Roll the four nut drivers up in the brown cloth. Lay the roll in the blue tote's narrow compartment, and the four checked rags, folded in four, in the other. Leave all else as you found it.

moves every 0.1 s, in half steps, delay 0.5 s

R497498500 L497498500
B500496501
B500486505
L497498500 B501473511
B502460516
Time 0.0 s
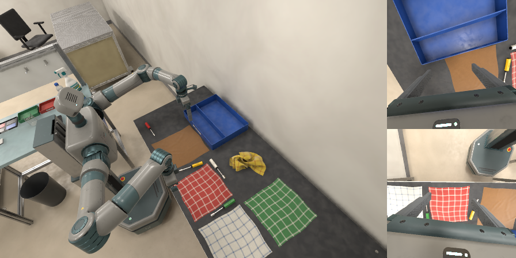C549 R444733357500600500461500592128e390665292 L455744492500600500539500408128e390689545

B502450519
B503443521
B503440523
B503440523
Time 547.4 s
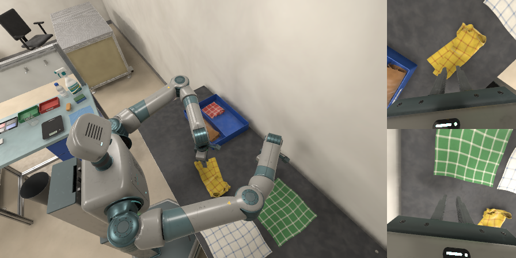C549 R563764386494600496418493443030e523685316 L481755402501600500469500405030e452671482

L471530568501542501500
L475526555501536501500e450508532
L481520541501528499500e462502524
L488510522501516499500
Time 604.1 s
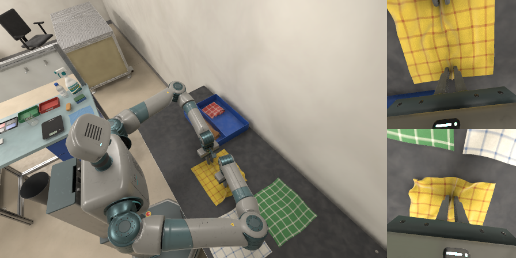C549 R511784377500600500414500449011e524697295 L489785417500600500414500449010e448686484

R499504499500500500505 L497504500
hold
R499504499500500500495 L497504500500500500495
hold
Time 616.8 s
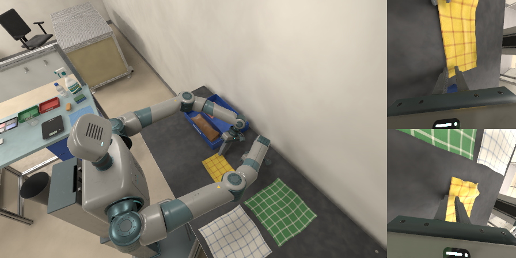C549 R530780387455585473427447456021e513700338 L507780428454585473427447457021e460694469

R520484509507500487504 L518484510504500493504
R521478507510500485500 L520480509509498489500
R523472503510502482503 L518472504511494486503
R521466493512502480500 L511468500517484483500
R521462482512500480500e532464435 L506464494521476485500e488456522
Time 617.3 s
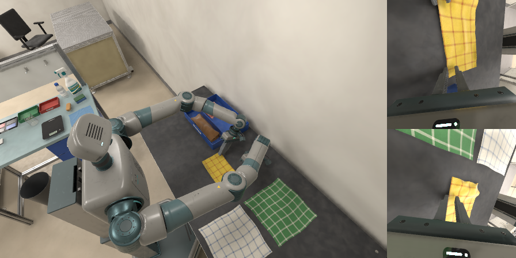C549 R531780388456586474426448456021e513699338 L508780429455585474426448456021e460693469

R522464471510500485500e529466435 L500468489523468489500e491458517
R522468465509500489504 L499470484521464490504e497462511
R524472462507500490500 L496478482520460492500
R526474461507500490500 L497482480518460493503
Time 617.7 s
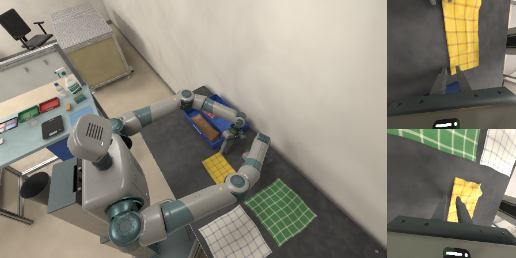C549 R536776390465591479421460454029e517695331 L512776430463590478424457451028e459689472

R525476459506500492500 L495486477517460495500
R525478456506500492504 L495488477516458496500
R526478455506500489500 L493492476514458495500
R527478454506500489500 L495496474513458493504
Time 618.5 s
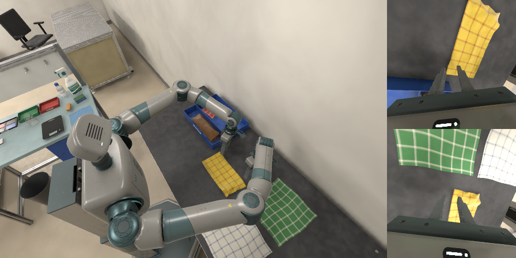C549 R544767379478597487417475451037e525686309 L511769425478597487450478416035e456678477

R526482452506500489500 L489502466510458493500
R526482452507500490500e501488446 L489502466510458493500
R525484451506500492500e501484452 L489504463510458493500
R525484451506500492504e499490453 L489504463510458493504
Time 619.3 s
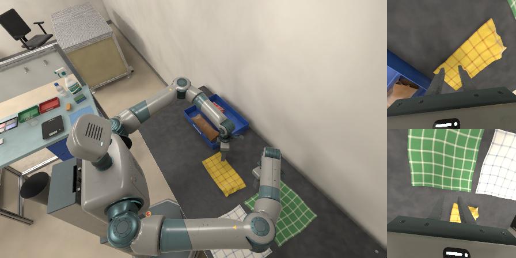C549 R554761363491600495414490449040e527680287 L509770415491599494496494400043e458673475

R517494458503500494500 L488508467504464493500e517502478
R513494468503500494500 L489506474503472494500e516502479
R507494482 L493504484
R503496492
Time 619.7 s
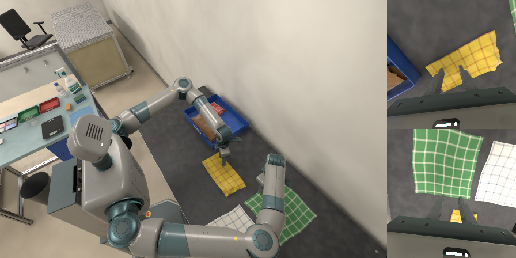C549 R559759354496600498414496449044e526679278 L508771408496600498522499402047e461673472

L497500500500498500500
hold
L497498500
hold
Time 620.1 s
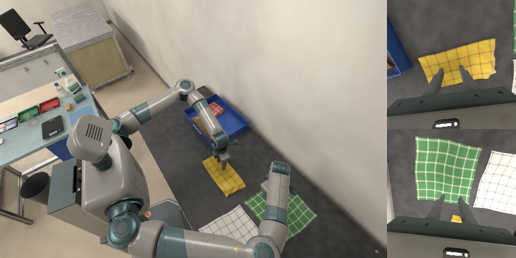C549 R562758347500600500414500449044e525679271 L506773403500600500542500409050e463673469

hold
R497498503
R496498504
hold
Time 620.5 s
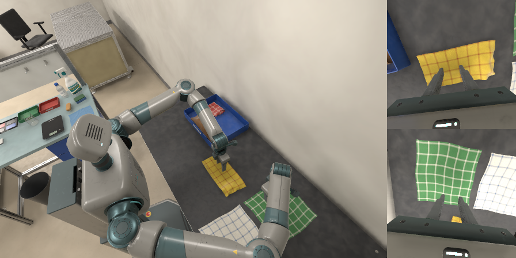C549 R563758347500600501414500449044e525679271 L506773402500600501543500410050e464673468

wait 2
L503508486500496500500
L507520473500490500500
L510534465500488500500
L510538468500490500500
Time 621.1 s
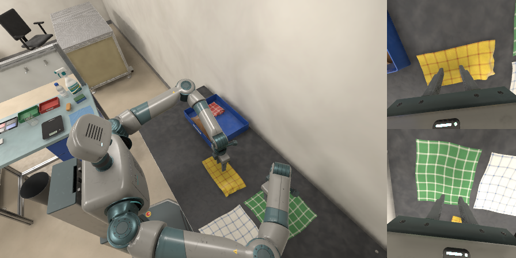C549 R563758347500600500414500449044e525679271 L506773402500600501543500410050e464673468

L506536477
L502530487
L499526496
L496524499
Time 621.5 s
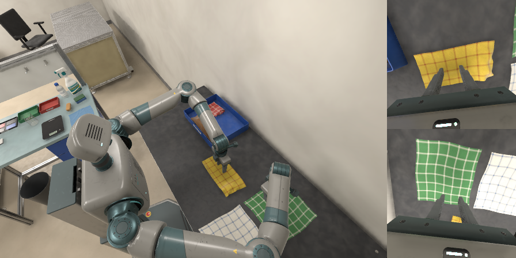C549 R562758347500600500414500449044e525679271 L507776399500600501547501412050e466675465

R499496501
L497506500
hold
hold
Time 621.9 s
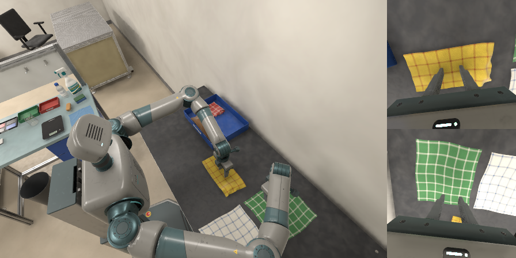C549 R562758347500600501414500449044e525679271 L508782396500600501549501413050e468680462

hold
hold
hold
L497500503
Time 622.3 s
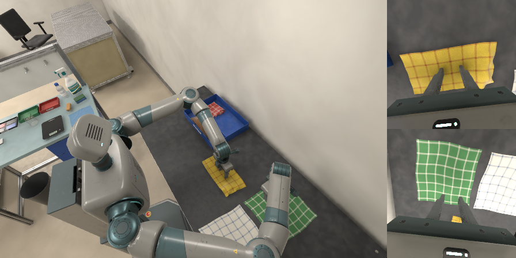C549 R563758347500600501414500449044e525679271 L508784395500600501549501413050e468682462

hold
hold
L499498501
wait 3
L497502500
L497504500
L497506500
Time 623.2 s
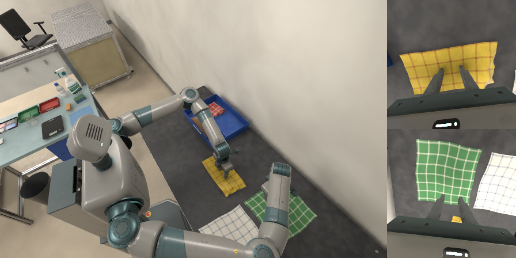C549 R563758347500600501414500449044e525679271 L508784396500600500549501413050e468682462

L497508500
hold
L496506501
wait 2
L497504500500498500500
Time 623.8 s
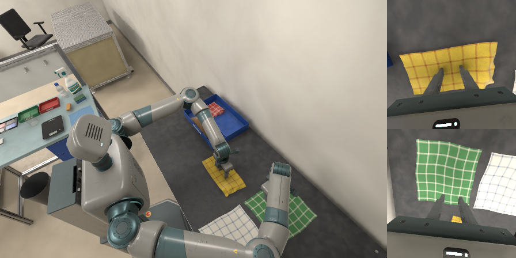C549 R563758347500600501414500449044e525679271 L508784396500600500549500413050e468682462

L497504500500498500494
hold
hold
hold
L496506501500500500495
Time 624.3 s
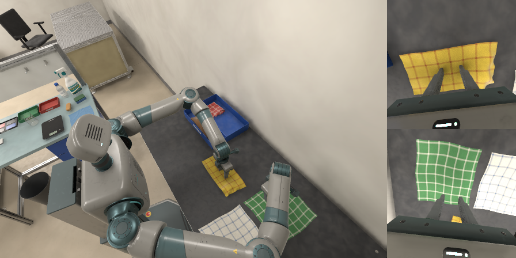C549 R563758347500600501414500449044e525679272 L508784396500600500549500413050e468682462

hold
hold
L497504503
L497504503500500500495
hold
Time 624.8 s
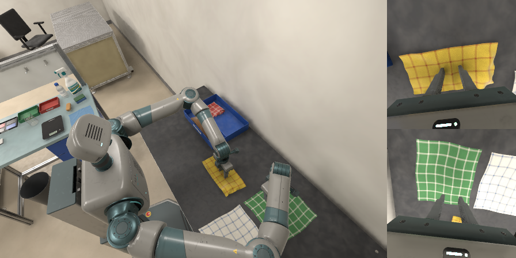C549 R563758347500600501414500449044e525679271 L508784396500600500550500413040e468682462

L497506500
hold
L496506501500500500494
hold
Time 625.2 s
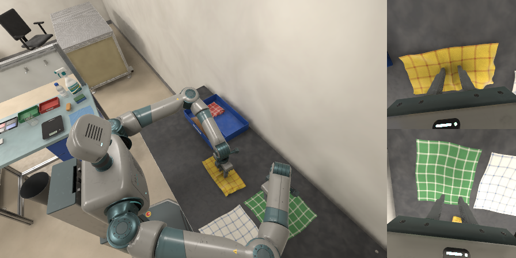C549 R563758347500600501414500449044e525679271 L508784396500600500550500413035e468682462

L496504501
hold
L496506501500500500495
hold
hold
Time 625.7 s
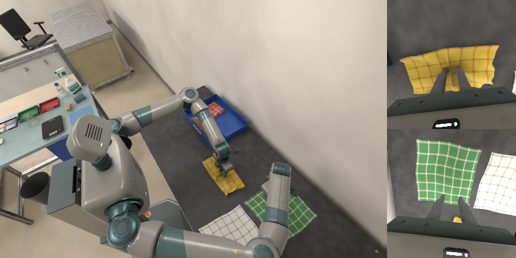C549 R563758347500600501414500449044e525679271 L508784396500600500550500413030e467682462

hold
L496504501500500500495
hold
L497506500
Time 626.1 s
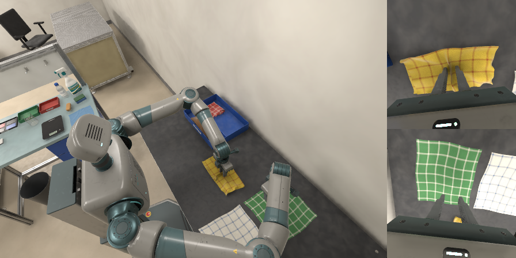C549 R563758347500600501414500449044e525679271 L508784396500600500550500413025e467682462

hold
L497504500500500500494
hold
L496506501
hold
L496506501500500500495
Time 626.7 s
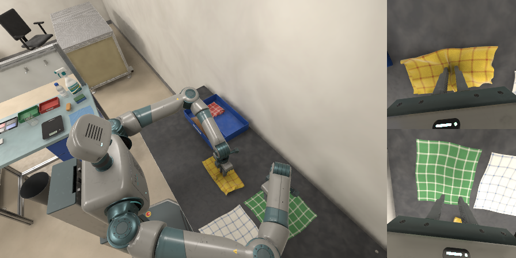C549 R563758347500600501414500449044e525679271 L508784396500600500550500413020e467682462

hold
L496504501
hold
L496506501500500500497
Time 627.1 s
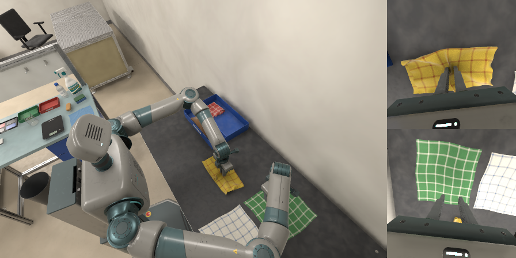C549 R563758347500600501414500449044e525679271 L508784396500600500550500413015e467682462

L496506501500502500497
hold
hold
L496504501500500500495
hold
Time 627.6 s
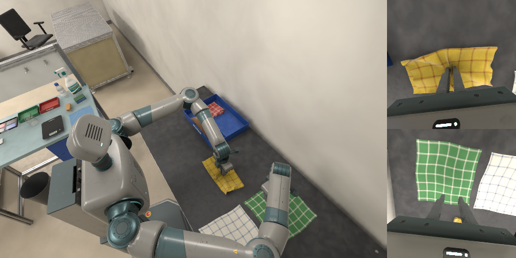C549 R563758347500600501414500449044e525679271 L508784396500600500550500413006e467682462

L497506500
hold
hold
L497504500
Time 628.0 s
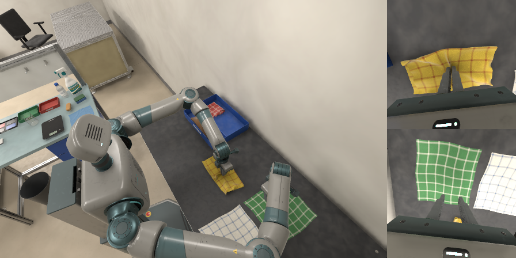C549 R563758347500600501414500449044e525679271 L508784396501600500549500413002e467682462

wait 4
L497504500500500500510
L497504500500500500507
hold
hold
L497504500500500500504
hold
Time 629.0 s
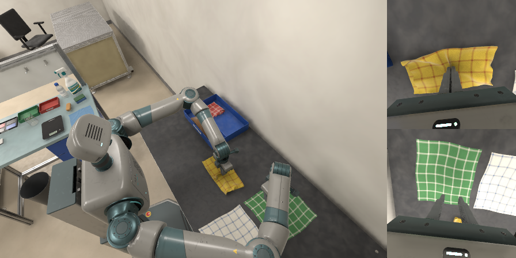C549 R563758347500600501414500449044e525679271 L508784396500600500549500413004e467682462

L497504500500500500504
hold
L496504501500500500505
hold
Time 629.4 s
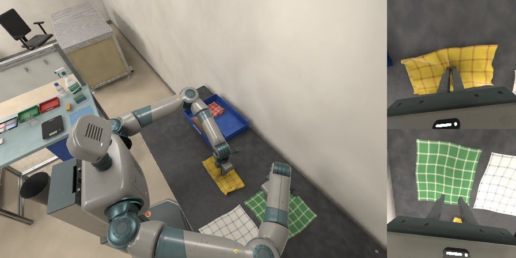C549 R563758347500600501414500449044e525679271 L508784396500600500549500413010e467682462

L496504501500500500505
hold
L497502500500500500504
hold
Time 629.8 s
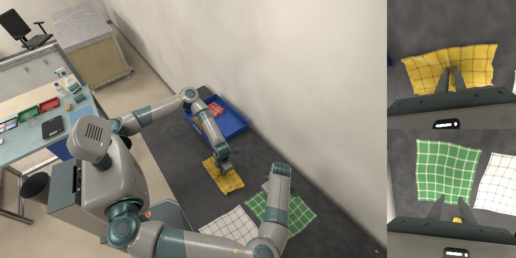C549 R563758347500600501414500449044e525679271 L508784396500600500549500413020e467682462

L497504500500500500504
hold
L496504501500500500505
hold
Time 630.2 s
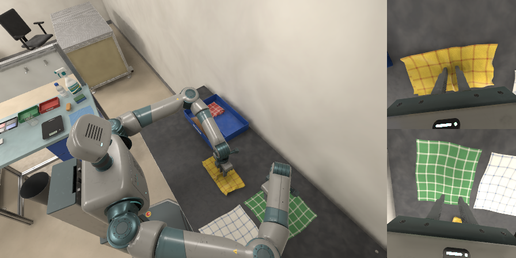C549 R563758347500600501414500449044e525679271 L508784396500600500549500413029e467682462

L496502501500500500505
hold
L497504500500500500504
hold
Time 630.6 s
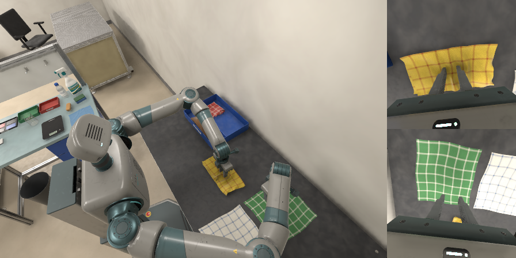C549 R563758347500600501414500449044e525679271 L508784396501600500549500413037e467682462

L497504500500500500505
hold
L496502501
hold
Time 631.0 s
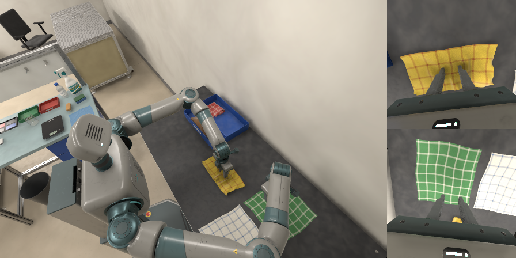C549 R563758347500600501414500449044e525679271 L508784396501600500549500413045e467682462

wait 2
L496496501
L496490501
L497478503
L494468506500500500495
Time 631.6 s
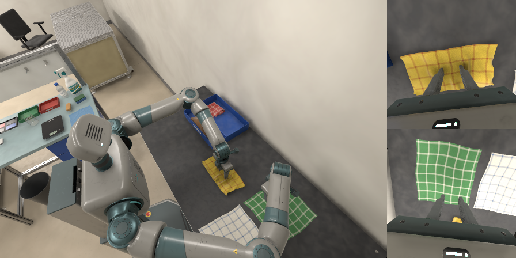C549 R563758347500600501414500449044e525679271 L508784396501600500549500413050e467682462

L488460517
L480458531500500500496
L473464546
L465472556497500500495
L462482565e455484557
L462488567e451488559
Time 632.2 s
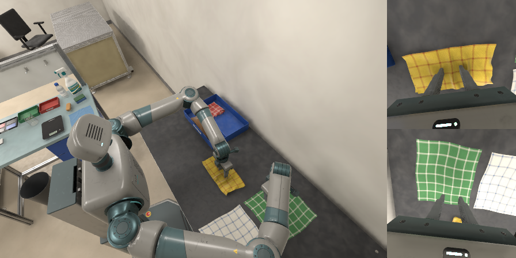C549 R563758347500600501414500449044e525679271 L508781396500600500549500413045e467680464

L462496565499500499500e451490556
L464502560
L465510556499500499500
L470512552497500500500
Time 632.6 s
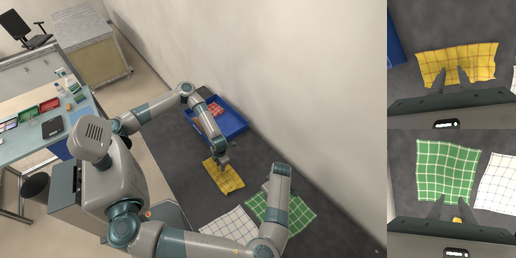C549 R563758347500600501414500449044e525679271 L503775404501600500549499413036e460676473

L473516544
L480514534
L487508518
hold
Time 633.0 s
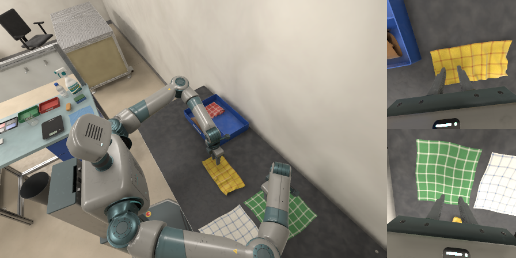C549 R562758347500600500414500449044e525679271 L497775415502600499549498413036e451675482

L497500500
hold
hold
R497498500 L496510504
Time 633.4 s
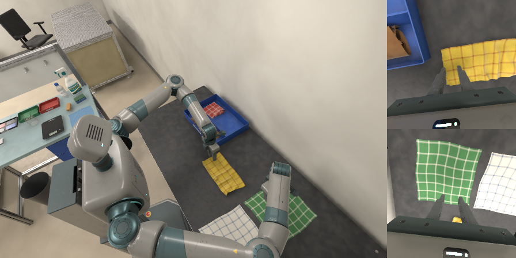C549 R563758348500600500414500449044e525679271 L493777422502600497549497413036e445676487

L494520506
L493526507
L496526504
L497522503
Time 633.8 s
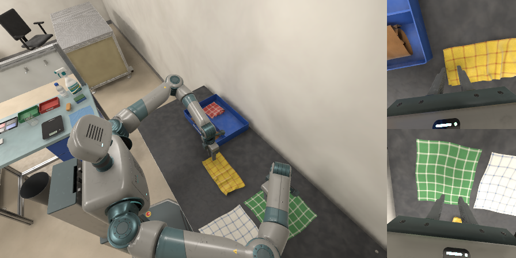C549 R563758347500600500414500449044e525679271 L493778423502600497549497413036e445676487

L499520501
L497512500499500499500
hold
hold
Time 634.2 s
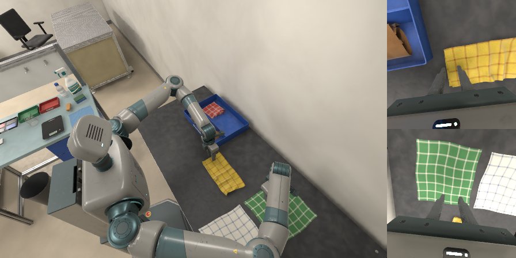C549 R563758348500600500414500449044e525679271 L492781423501600497549497413036e445679488

hold
L499500499
L499502499
L499504499
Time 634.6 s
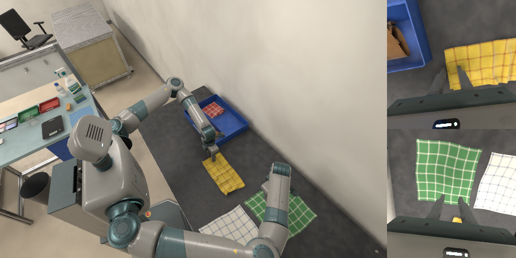C549 R563758348500600500414500449044e525679271 L492784424502600497549497413036e445681488

L499506499
hold
hold
L497504500
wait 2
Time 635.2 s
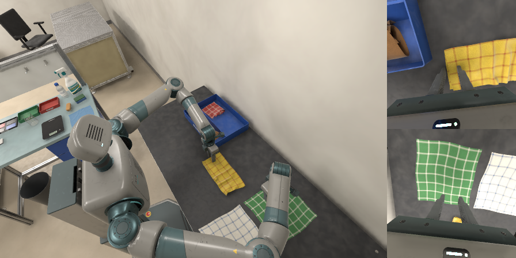C549 R562758348500600500414500449044e525679271 L492785424502600497549496413036e444681488

hold
L499504499500500500496
L500504497
L500504497501500501495
L500504494
L500504494501500499495
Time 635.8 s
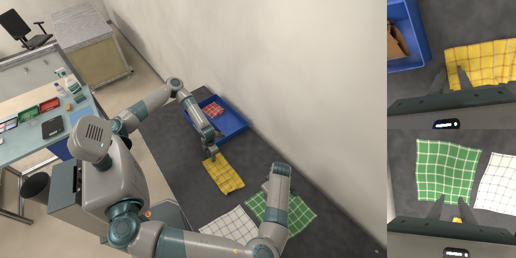C549 R563758348500600500414500449044e525679271 L492785424502600497549496413036e444681488

L501504493
L503504492499500499494
L503504492
L503504492500500500496
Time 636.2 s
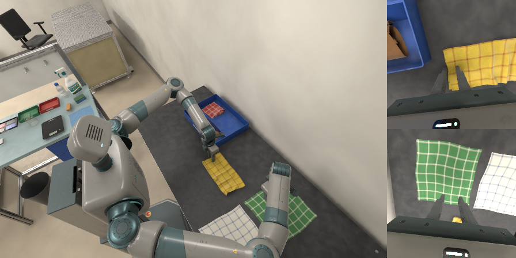C549 R562758347500600500414500449044e525679271 L492785423502600497549496413027e445681487

L503504492
L503504492499500499496
L503504492
L501504493499500499497
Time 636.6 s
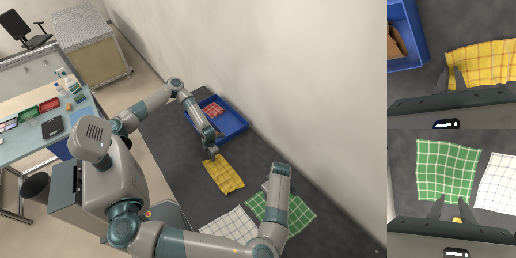C549 R562758348500600500414500449044e525679272 L493784423502600497549496413017e445681487

L501504493499500499500
L501504493
L503504492496500499500
L503502492
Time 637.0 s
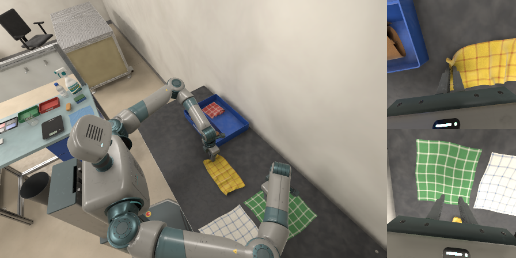C549 R563758348500600500414500449044e525679271 L493784421503600496549495413009e446682486

hold
L501504496
hold
hold
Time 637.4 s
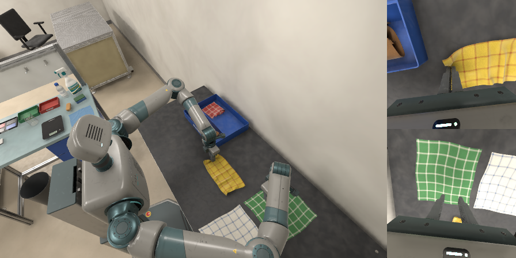C549 R562758348500600500414500449044e525679272 L494784421503600496549495413003e446682486

hold
hold
L501498496
L501492493501500499500
